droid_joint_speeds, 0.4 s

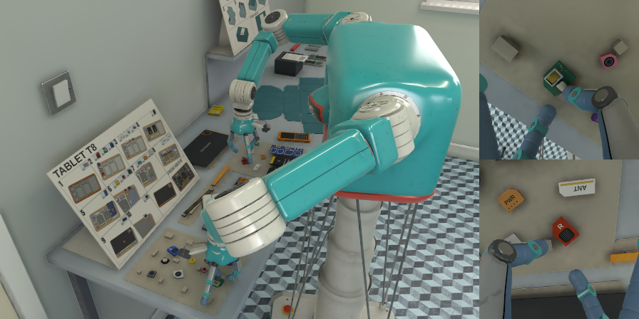R joints 67 56 -91 114 70 -66 54, 369 -227 50, 0 0 -100, 92 38 0, 33, tips 0 -23 123, 97 0 108, 0 23 123, -97 0 108. L joints 70 64 -105 116 -112 53 56, 344 292 22, -1 -1 -100, 95 -31 -1, 14, tips 0 14 123, 95 0 110, 0 -13 123, -93 0 112. Torso joints 512. Base. Camera 195 958 837, 13 -81 -57, -99 -15 -1

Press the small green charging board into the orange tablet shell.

[0.00, 0.00, 0.00, 0.00, 0.00, 0.00, 0.00, 0.74, 0.000, 0.000, 0.000, 0.000, 0.000, 0.000, 0.000, 0.000, 0.000, 0.000, 0.000, 0.000, 0.02, 0.04, 0.01, -0.02, 0.07, 0.00, -0.09, 0.89, 0.000, 0.000, 0.000, 0.000, 0.000, 0.000, 0.000, 0.000, 0.000, 0.000, 0.000, 0.000, 0.000, 0.000, 0.000, 0.000]
